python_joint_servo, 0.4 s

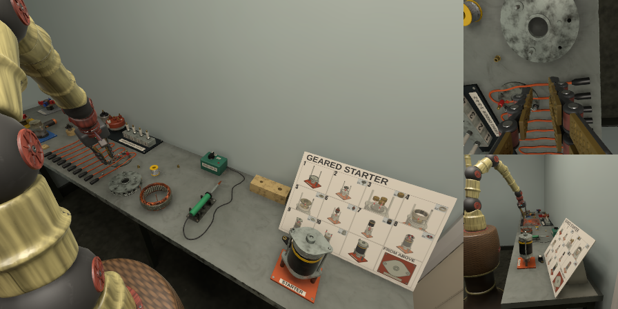R joints -55 11 34 92 -3 23 -25, 404 515 143, 21 25 -95, -97 17 -17, 22. Torso joints 205. Base. Camera 40 -297 710, 69 41 -60, 52 -85 2
arm.servo_j([-0.952, 0.189, 0.602, 1.605, -0.053, 0.409, -0.428])
arm.gripper.move(0.022)
torso.move(0.205)
base.move(0.000, 0.000, 0.000)

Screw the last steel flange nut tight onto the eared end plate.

arm.servo_j([-0.992, 0.371, 0.523, 1.422, -0.010, 0.612, -0.710])
arm.gripper.move(0.025)
